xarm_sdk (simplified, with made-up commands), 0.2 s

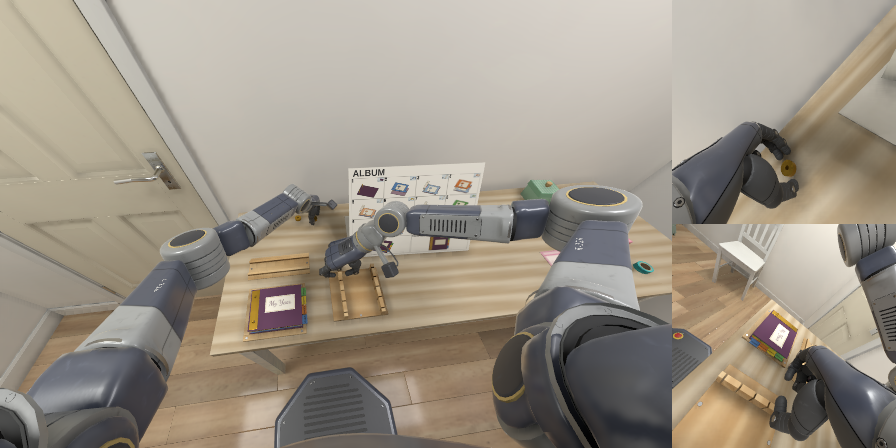R 392 -59 101, 0 0 -100, -1 100 0, 13, tips 17 27 106, 17 67 108, 6 43 74, -10 40 66, -21 39 59. L 691 1 15, 0 0 -100, -97 26 0, 36, tips 14 -21 124, 23 -73 125, 6 -72 125, -10 -40 66, -21 -39 60. Base. Camera 111 -11 675, 63 -8 -77, -13 -99 0
right.set_servo_cartesian([392.1, -58.7, 101.2, 179.9, -0.2, -179.6])
right.set_gripper_position(117)
right.move_thumb(17.4, 26.9, 106.4)
right.move_index(17.5, 67.0, 107.6)
right.move_middle(6.4, 43.3, 74.1)
right.move_ring(-9.9, 39.9, 65.7)
right.move_little(-21.4, 39.3, 59.2)
left.set_servo_cartesian([691.4, 1.0, 14.8, 179.9, 0.0, -105.2])
left.set_gripper_position(321)
left.move_thumb(14.4, -21.1, 124.1)
left.move_index(23.3, -72.5, 125.4)
left.move_middle(6.1, -72.2, 125.0)
left.move_ring(-9.8, -40.3, 66.2)
left.move_little(-21.4, -39.0, 59.7)
base.move(0.0, 0.0, 0.0)

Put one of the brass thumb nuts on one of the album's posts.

right.set_servo_cartesian([392.2, -58.8, 101.1, 179.9, -0.2, -179.6])
right.move_thumb(17.3, 27.0, 106.4)
right.move_middle(6.4, 43.3, 74.2)
right.move_little(-21.2, 39.5, 59.2)
left.set_servo_cartesian([691.1, 1.5, 15.8, 179.9, 0.0, -105.2])
left.move_thumb(14.5, -21.0, 124.1)
left.move_index(23.3, -72.6, 125.3)
left.move_middle(6.1, -71.9, 125.0)
left.move_ring(-9.9, -40.5, 65.6)
left.move_little(-20.8, -39.0, 59.1)
